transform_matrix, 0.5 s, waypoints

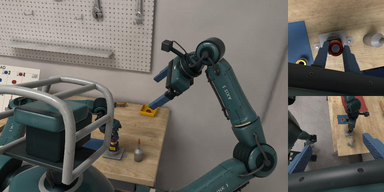R 321 -155 491, 15 67 -73, 94 12 31, 110. L 533 79 112, 34 -11 -94, -30 -95 0, 30. Base. Camera -320 -286 811, 86 22 -46, 27 -96 4
right matrix: -0.296 0.943 0.152 0.321 0.736 0.124 0.665 -0.155 0.609 0.308 -0.731 0.491; gripper: 0.110
left matrix: 0.893 -0.301 0.336 0.533 -0.280 -0.954 -0.111 0.079 0.353 0.005 -0.935 0.112; gripper: 0.030
base: 0.000 0.000 0.000

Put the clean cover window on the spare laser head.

right matrix: -0.295 0.943 0.151 0.322 0.736 0.124 0.666 -0.155 0.610 0.308 -0.731 0.490
left matrix: 0.893 -0.300 0.334 0.533 -0.280 -0.954 -0.109 0.080 0.351 0.004 -0.936 0.112; gripper: 0.045
